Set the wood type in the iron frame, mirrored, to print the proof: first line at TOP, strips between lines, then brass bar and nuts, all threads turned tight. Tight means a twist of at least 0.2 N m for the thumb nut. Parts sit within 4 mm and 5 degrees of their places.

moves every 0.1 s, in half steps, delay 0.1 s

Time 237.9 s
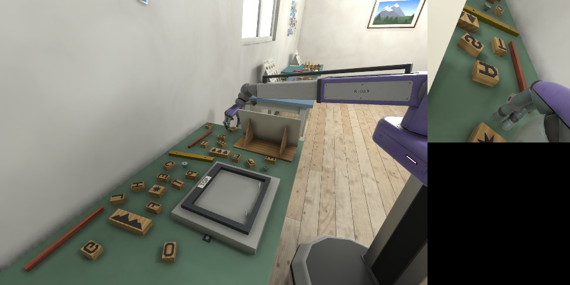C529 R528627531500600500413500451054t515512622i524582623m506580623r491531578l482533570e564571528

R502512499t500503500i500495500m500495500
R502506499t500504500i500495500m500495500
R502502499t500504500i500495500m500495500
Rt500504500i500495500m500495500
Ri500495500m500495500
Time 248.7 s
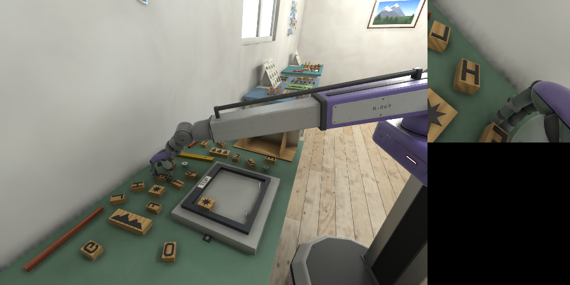C529 R445629417500600500405500530044t516515622i524575623m506573623r491531578l482532570e498573409

Rt499499500i500495500m500499500
R503498501i500495500
Rt500502500i500499500m500497499
Rt501511498i500498499m500493498r500500498l501500499
R503492501t502518497i499495499m500490497r500499496l501499497
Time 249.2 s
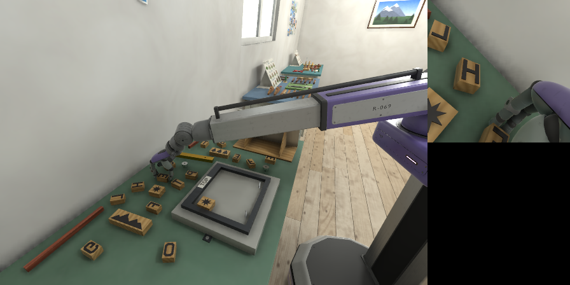C529 R446629417500600500405500530043t515514622i524572623m506572623r491531578l482532570e498573409

R503478501t502522496i499492499m499489497l502499496
R506460499500502500500t501520496i499491499r500499496l502499496
R512442493m499488497r500499496l502500496
R531434481500504500500i499490498m500488496r500499496l501500496
R557432462500506500500r500499496l501499496
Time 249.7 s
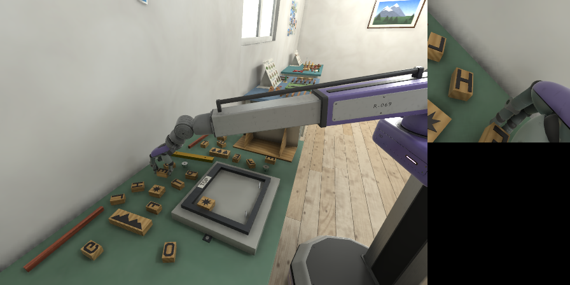C529 R447620416500600500405500531040t516516622i523572623m506571624r492530573l483531564e499567409

R578442443500508500500r500499496l501499496
R593464433500508500500r500499496l501500497
R600484429499508498500i499492499r500499496
R604494429499510498500r500499496l500501498
R603498427499510498500
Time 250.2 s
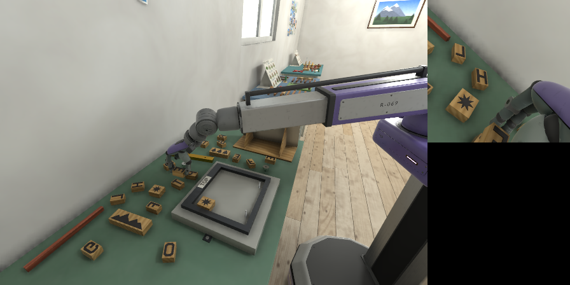C529 R471610398500600500408500539040t516516622i523571623m506571623r492528568l484530559e524557391

R602500428499510498500r500500496l500501498
R592502435499510498500
R575506449499508498500
R555510463
R538512474500502500500r500501498
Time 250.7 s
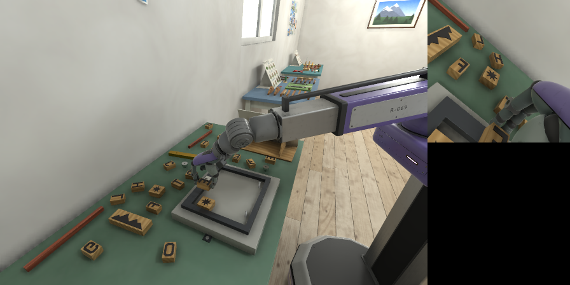C529 R492612383500600500411500545040t516516622i523571623m506571623r492528565l483531556e544557377

R522508486500502500500
R511504494
hold
R502498504499500498500
hold
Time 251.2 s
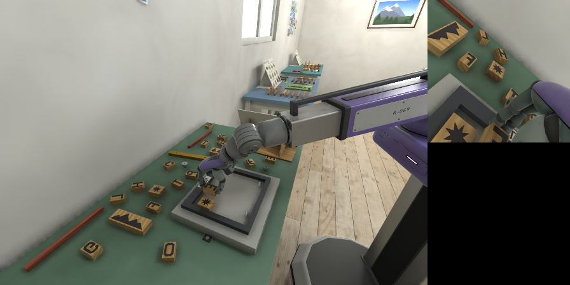C529 R495613381500600500411500546040t516516622i523571623m506571623r492529564l483531556e546558375

R501498502
R503502501
R503518501
R505532502499498503500
R503536501
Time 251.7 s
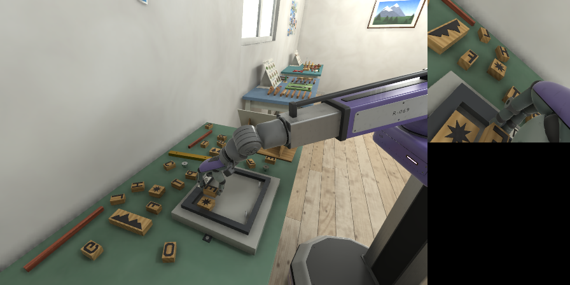C529 R495616381500600499411501546040t516516622i523571623m506571623r492529564l483531556e546560375

R503528501
R501516497
R500506496
R498502496
hold
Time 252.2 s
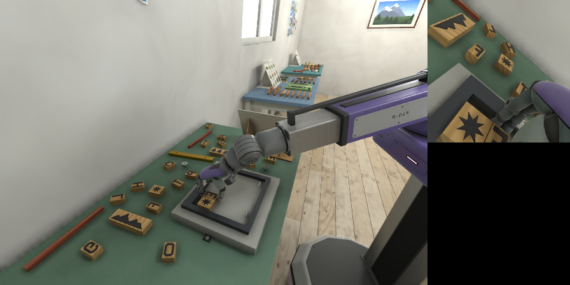C529 R495621380499600499411500545040t515516622i523571623m506571623r492529564l483531556e546565375

hold
Rt500515497i500494499m500492498
R503498501t500505499i500498499m500497499r500500499
Rt500499500i500501500m500501500r500500501
R501498502r499500500
R501498502t500499500i500501500m500501500r500500499
R503498501t500499500i500501500r500500499
R506496499t500497500i500503500m500503500
R506494499t500494499i500508500m500508499r500500503l500499504
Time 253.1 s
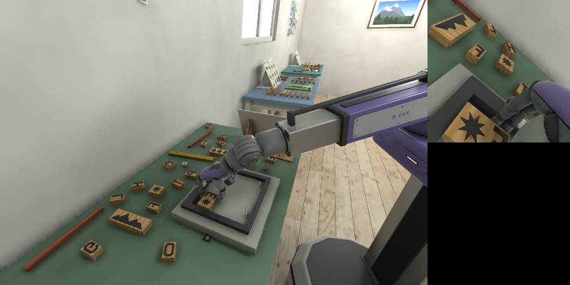C529 R495621380499600499411500545045t515513622i523574623m507573624r492529565l483531556e546565374

R504486500t500493499i500511500m500512499r499501507l499500505
R503478501t500492500i500512500m500513500r499501506l499500509
R493468504500494500500i500509500m500509500l500500505
R477464508500488500500t500498501r500501503l500500506
R445470517500476500500t500501500r500501503l500500505
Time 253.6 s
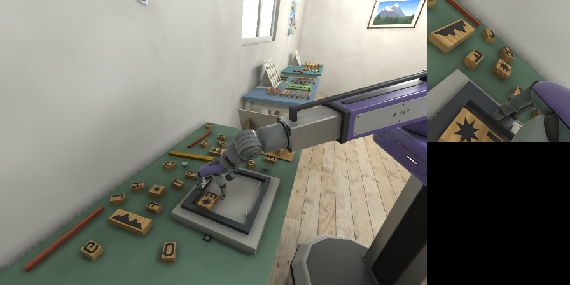C529 R494616380500600499409500542070t515504622i523589623m507588623r492530572l482531564e545560376

R416478521500464500500t500502500r500501503
R398488527500456500500r500501503l500501502
R390494529498452501500l500501502
R388500530498450501500r500500502l500501502
R395502529499454503500l500501502
